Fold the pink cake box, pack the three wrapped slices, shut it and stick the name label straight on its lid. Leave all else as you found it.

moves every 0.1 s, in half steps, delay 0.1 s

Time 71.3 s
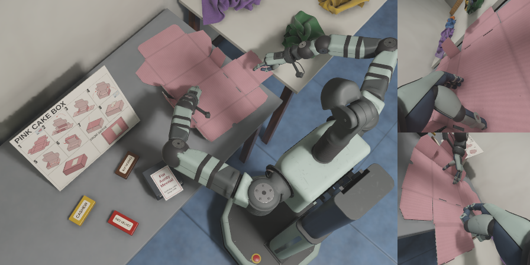C567 R587879476482598503403482514000t528566579i524593601m504534554r492532549e680808454 L508892448501600505474505403080t512510603i517411604m503412606r490410602e491811362

R554538433
R542542446 Lt506490502m498499501
R524546469
R508550487 L498544486
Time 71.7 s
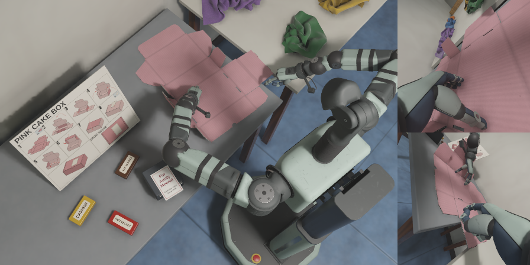C567 R596888465482598502403482514000t528566579i524593601m504534554r492532549e688811448 L508892448500600505474505403080t512510603i517411604m503411605r490410602e491811363

R500548498 Lm499499501
R496532500 Lt507491502
R496514500 Lm499498501
hold
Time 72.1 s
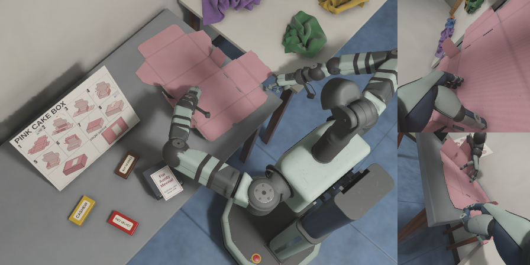C567 R597894464483598502402482513000t528566579i524593601m504534554r492532549e686813449 L508892448500600505474505403080t512510603i517411604m503411605r490410602e491811363

Lt507492502
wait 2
R496502502 Lm498498500
R495504505 Lt507493502
R495504505 Lm498497500
hold
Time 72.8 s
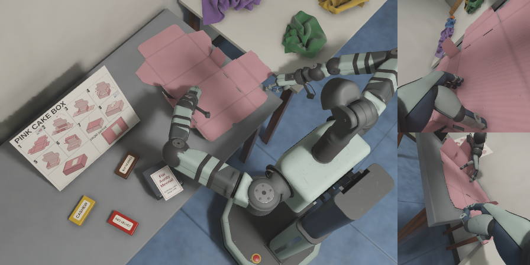C567 R596895465483598502402482513000t528566579i524593601m504534554r492532549e686813450 L508892448500600504474504403080t513510603i517411604m503411605r490410602e491811363

hold
hold
Lt507493501m498496501
Lt507494501
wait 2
R496502502 Lt506495501
